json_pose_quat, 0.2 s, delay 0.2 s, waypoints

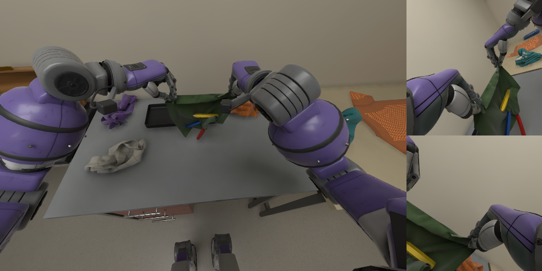R 484 -127 1082, 47 0 -88, 88 0 47, 0, tips 14 39 125, 22 49 125, 4 50 125, -13 47 122. L 479 60 1082, 27 -33 -91, -58 69 -42, 0, tips 15 -39 125, 25 -49 125, 8 -50 125, -10 -43 56. Base. Head -5 55. Camera 143 -6 1342, 57 -5 -82, -9 -100 0
{"right": {"position": [0.484, -0.127, 1.082], "rotation": [0.171, 0.686, 0.686, 0.171], "gripper": 0.000, "thumb": [0.014, 0.039, 0.125], "index": [0.022, 0.049, 0.125], "middle": [0.004, 0.050, 0.125], "ring": [-0.013, 0.047, 0.122]}, "left": {"position": [0.479, 0.060, 1.082], "rotation": [0.073, -0.333, 0.918, -0.205], "gripper": 0.000, "thumb": [0.015, -0.039, 0.125], "index": [0.025, -0.049, 0.125], "middle": [0.008, -0.050, 0.125], "ring": [-0.010, -0.043, 0.056]}, "base": [0.000, 0.000, 0.000], "head": [-0.086, 0.958]}

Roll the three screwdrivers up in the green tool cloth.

{"right": {"position": [0.484, -0.128, 1.082], "rotation": [0.168, 0.687, 0.686, 0.168], "thumb": [0.019, 0.071, 0.111], "index": [0.019, 0.032, 0.117], "middle": [0.005, 0.042, 0.121], "ring": [-0.013, 0.048, 0.122]}, "left": {"rotation": [0.071, -0.331, 0.919, -0.201], "thumb": [0.018, -0.068, 0.111], "index": [0.019, -0.036, 0.119], "middle": [0.004, -0.037, 0.117], "ring": [-0.010, -0.041, 0.057]}, "base": [-0.054, 0.000, -0.002]}
